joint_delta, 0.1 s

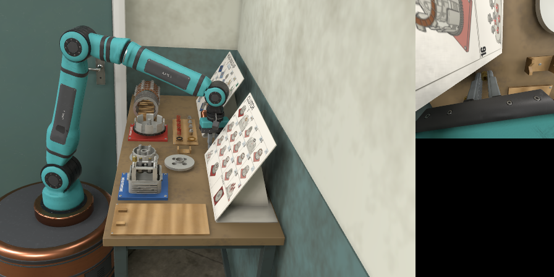R joints 23 7 101 0 71 -114, 670 -255 10, 0 0 -100, -100 -1 0, 13. Camera 265 -1710 776, 23 87 -44, 97 -22 7

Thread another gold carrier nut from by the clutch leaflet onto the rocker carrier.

R500497489500514500487
